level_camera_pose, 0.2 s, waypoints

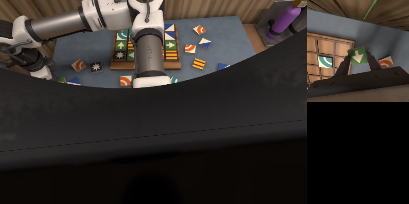R -373 503 303, -1 100 1, -49 -1 87, 49. Base. Head -6 66. Camera 577, 0 91 41, 100 0 0
R407626326499600501451499587049 B500500500 E500500

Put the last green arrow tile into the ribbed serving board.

R408626318499600501437499577039
